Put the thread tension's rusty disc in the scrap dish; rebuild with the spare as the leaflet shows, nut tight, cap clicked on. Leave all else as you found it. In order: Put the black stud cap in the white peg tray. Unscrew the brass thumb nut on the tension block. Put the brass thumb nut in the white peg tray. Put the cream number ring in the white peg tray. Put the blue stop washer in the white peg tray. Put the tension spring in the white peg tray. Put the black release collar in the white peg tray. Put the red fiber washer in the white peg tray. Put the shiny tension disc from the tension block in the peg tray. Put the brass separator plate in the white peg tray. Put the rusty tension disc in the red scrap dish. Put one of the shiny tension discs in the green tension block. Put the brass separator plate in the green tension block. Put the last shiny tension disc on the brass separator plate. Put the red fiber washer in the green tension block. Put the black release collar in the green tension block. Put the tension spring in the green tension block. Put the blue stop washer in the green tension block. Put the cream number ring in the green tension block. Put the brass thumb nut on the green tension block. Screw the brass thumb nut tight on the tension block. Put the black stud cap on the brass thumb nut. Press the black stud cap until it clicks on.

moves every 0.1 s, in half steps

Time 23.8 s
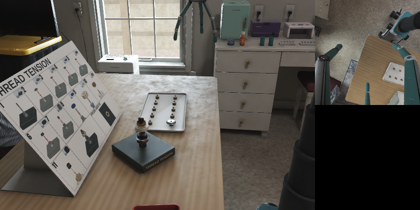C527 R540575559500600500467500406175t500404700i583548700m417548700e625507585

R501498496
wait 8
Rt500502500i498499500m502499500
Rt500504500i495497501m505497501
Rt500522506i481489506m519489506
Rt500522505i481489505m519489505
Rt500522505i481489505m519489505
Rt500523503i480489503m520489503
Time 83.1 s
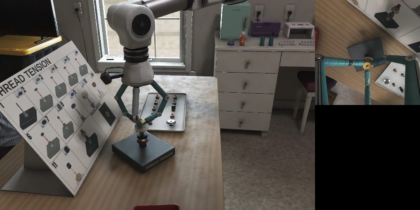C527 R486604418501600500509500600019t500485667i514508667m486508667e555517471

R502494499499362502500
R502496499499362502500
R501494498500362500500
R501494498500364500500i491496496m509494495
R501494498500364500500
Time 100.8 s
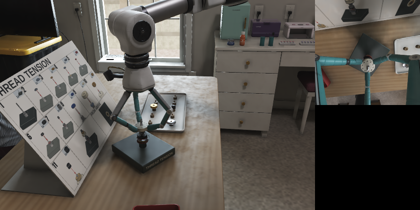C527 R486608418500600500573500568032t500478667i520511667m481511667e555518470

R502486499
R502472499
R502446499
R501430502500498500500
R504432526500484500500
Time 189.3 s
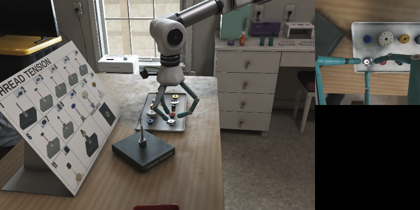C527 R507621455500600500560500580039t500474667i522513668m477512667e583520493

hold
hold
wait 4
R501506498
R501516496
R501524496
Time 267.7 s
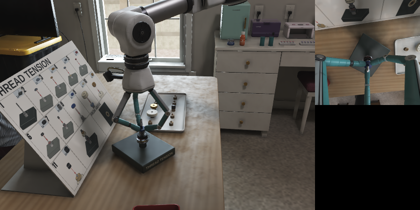C527 R485609418500600500573500568016t500488665i514507667m486507667e555518470

hold
Rt500505497i491496495m508496496
Rt500502499i497499499m503498499
Rt500499500i501500500m499500500
Rt500498500i501501500m499501500
Rt500497500i502501500m498501500
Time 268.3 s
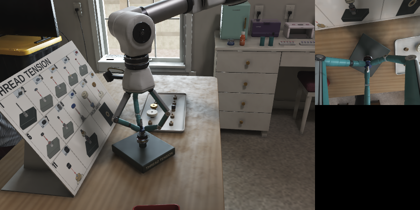C527 R485609418500600500573500568017t500488665i514507667m486507667e555518470

Rt500496500i503502500m497502500
Rt500491501i507504500m493504500
Rt500487501i510506500m490506500
Rt500489502m493505501
hold
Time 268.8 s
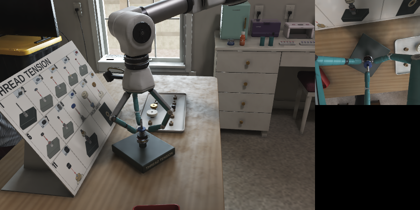C527 R485609418500600500573500568042t500473667i524513667m476513667e555518470

Rm499501500
Rt500499500
hold
R503488497
R503474497
R501452496
R501436502500498500500
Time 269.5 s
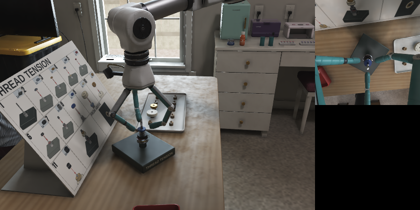C527 R486605418500600500573500568045t500471667i525514667m475514667e555516471

R504436524500484500500
R507448551500468500500
R511472584500458500500
R514494605500454500500
R515510616500452500500
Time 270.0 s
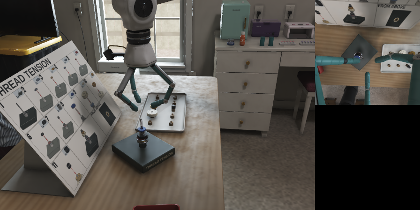C527 R487596430500600500557500582045t500471667i525514667m475514667e561511479

R515516618500452500500
R515518618500452500500
R515520616500452500500
R514528611500450500500
R514540605502450501500
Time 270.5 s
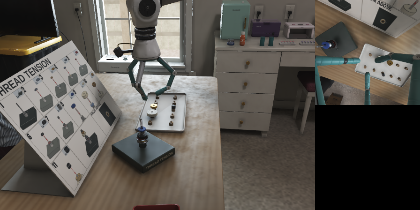C527 R490601456500600499523501597045t500471667i525514667m475514667e572512488

R511560585502450501500
R509576560502452501500
R505578534502452501500
R504568516502452501500
R503548503502458501500
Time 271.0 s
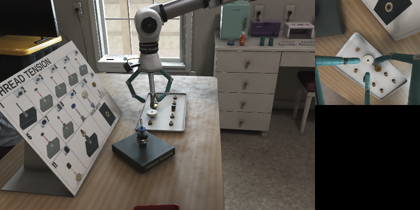C527 R491615469500600500490500600045t500471667i525514667m475514667e575518489

R502530499500466500500
R501516496500480500500
hold
hold
hold
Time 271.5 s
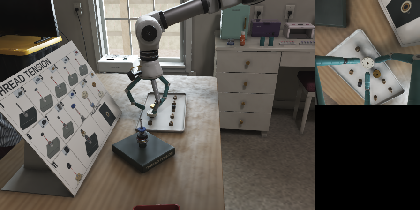C527 R491621469500600500472500596045t500471667i525514667m475514667e574520488

R502496499
hold
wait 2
R501504498
R502514499
R502522499
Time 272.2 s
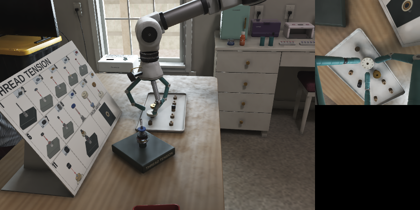C527 R491622470500600500472500596045t500471667i525514667m475514667e574520487

R502522499
R502518499
R503510497
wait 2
R501498498
hold
